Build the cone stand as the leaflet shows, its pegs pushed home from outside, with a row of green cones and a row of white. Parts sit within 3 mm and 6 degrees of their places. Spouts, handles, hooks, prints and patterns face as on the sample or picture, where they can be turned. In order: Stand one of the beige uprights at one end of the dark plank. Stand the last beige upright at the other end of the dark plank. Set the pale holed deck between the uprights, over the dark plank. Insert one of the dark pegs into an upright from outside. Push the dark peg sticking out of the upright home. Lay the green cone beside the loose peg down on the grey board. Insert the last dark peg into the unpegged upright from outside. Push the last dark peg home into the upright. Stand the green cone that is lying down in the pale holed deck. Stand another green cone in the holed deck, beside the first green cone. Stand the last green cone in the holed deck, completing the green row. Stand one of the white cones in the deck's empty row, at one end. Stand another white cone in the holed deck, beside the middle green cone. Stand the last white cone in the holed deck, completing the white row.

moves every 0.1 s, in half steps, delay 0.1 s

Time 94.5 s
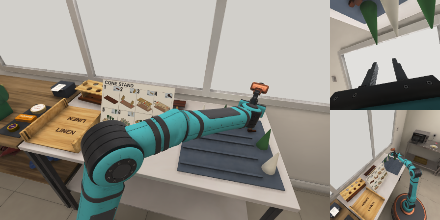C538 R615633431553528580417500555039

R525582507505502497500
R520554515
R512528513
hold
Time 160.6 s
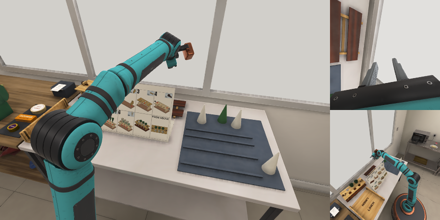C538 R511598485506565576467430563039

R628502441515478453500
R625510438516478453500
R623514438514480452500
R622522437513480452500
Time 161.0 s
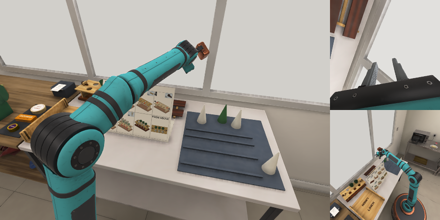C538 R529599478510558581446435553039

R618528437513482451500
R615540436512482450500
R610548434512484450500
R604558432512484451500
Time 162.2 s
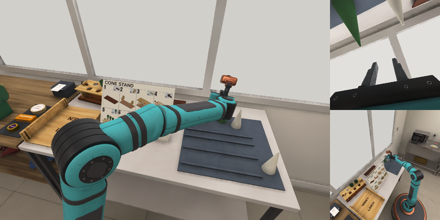C538 R576631447522528593404491525039

R554594457503498482500
R538572481
R523548502
R511526509
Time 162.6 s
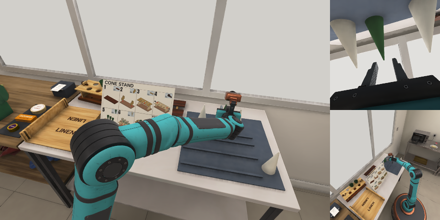C538 R585645441523524594403499524039

hold
hold
hold
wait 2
R496496499
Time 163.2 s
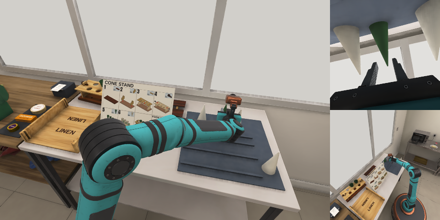C538 R586648443524524594403500524039

R494496500
hold
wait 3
R499506511
R500514523500500500496
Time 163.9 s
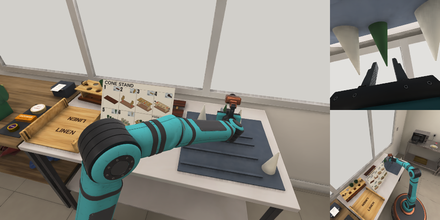C538 R585648443524524594403500524039

R504526536
R508530541500500500496
R507528538
R506520529499500498496
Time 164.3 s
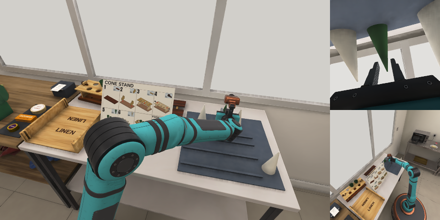C538 R586651447523524594403500524031

R503512518
R500506508500500500496
hold
hold
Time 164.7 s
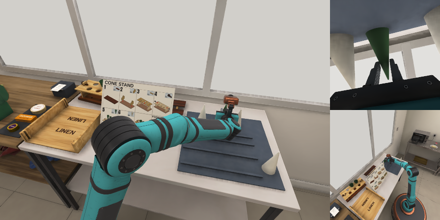C538 R587654451524524594403500524026

hold
R498486501500500500496
R495470497499500502500
R486454481493500512500
R473444462490502524500
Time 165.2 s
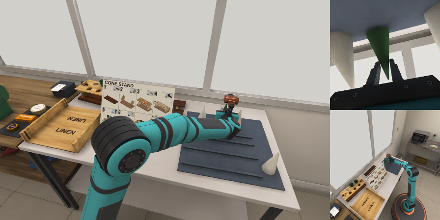C538 R587652451523525594403499524025

R464450448485504535500
R461464443481506543500
R462476442478508546500
R462484443477508547500
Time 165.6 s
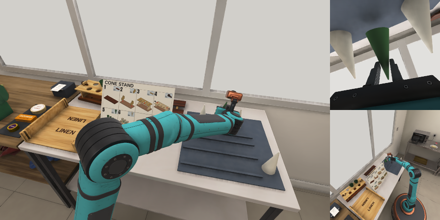C538 R582646444520536591405484527025

R463488443477510547500
R461492442476512546500
R461494442475512548500
R461496440476514547500
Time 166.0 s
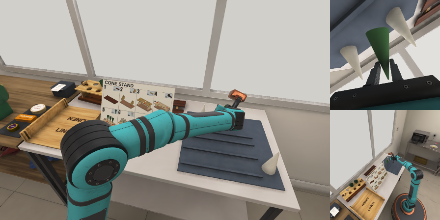C538 R576644435512552584414463536025

R460498441474514545500
R459498440475516544500
R460500440473516542500
R460500440473518543500
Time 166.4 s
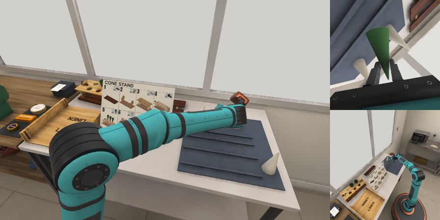C538 R571645427506563577426451546025

R460500440471518542500
R460500440471520541500
R461502441471520540500
R460504441468522539500
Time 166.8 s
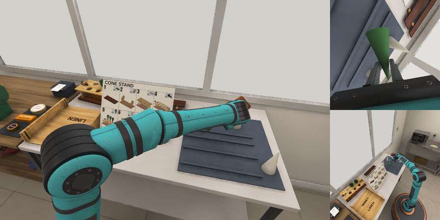C538 R564645417497575566446443562025

R459508440468522538500
R459510441468522536500
R460512440468522537500
R459514440466524534500
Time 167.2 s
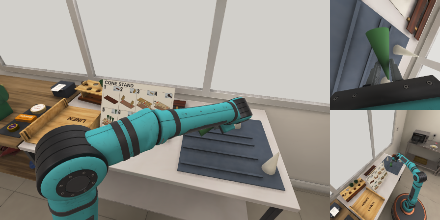C538 R559647409489583555463445575025

R461518441466524533500
R461522443465524532500
R463526443464524531500
R463530446464524531500
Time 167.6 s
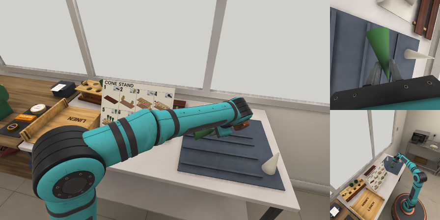C538 R553650399479589540485456589025

R465534447462526530500
R468536452462526528500
R469540454462526527500
R469542453462526525500
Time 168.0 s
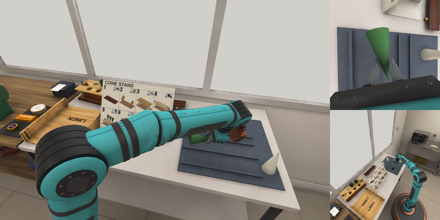C538 R548656392469591526503474596025

R469550451461524523500
R467556450461524521500
R469560455469518515500
R475558463477514511500
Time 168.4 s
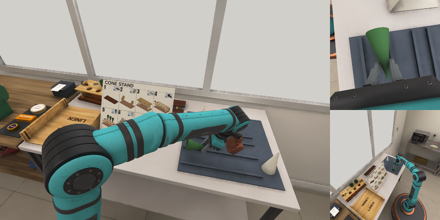C538 R544664386462591514517492598025

R481550475
R489538486
R495522493
R497510496500500500511
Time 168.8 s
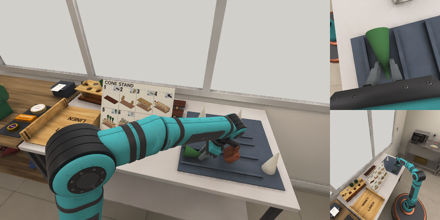C538 R541672382459591509521500598025

hold
hold
hold
hold
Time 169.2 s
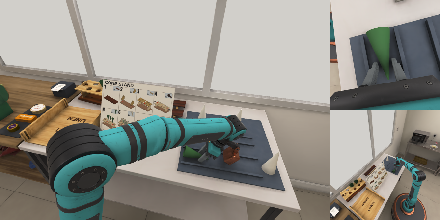C538 R541672382459591509521500598036

hold
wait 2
R498486498500500498500
R498474498498500492500
R490470502496500480500
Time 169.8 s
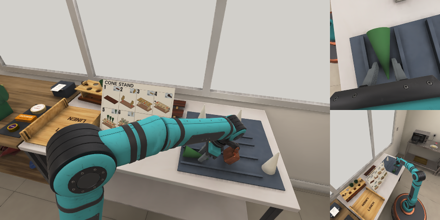C538 R541672382459591509521500598036

R482474504494500469500
R475484505490500459500
R473488506488500453532
R475490505488500451500
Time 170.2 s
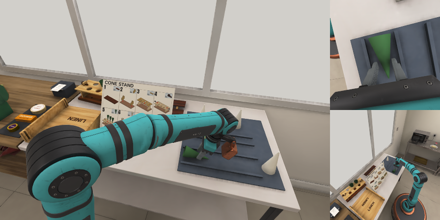C538 R539669382473596505521501598036

R475490505489500449500
R475490505489500449500
R475490506489500447500
R474488504488500447500
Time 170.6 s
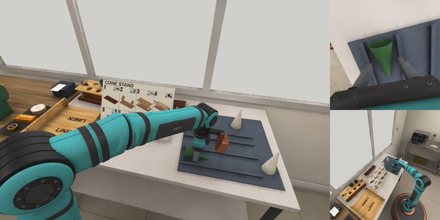C538 R536668383499600499522501598068

R474488504488500447500
R474486504490500447500
R475486506490500449500
R473486506490500449500
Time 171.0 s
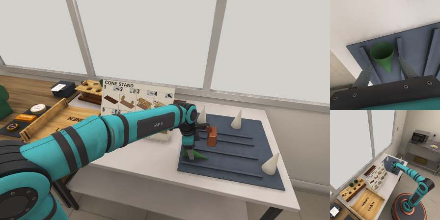C538 R532666384530595492522501597068

R473484507490500449500
R472486505490500449500
R472484505489500447500
R473482507489500447500
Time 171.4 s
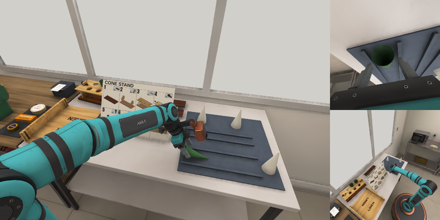C538 R528664385551585487523501597068

R473482507489500449500
R471482507490500453500
R471482508493500458500
R474490505494500469500
